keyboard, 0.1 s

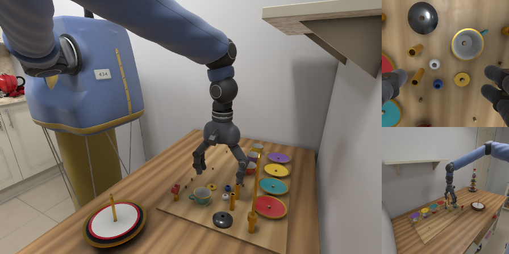R 86 364 567, -1 100 1, -87 -1 49, 108, tips 0 -66 177, 15 64 178, -15 64 178. Base. Camera 475, 0 35 94, 100 1 0

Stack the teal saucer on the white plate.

> d21 f4 w7 q3
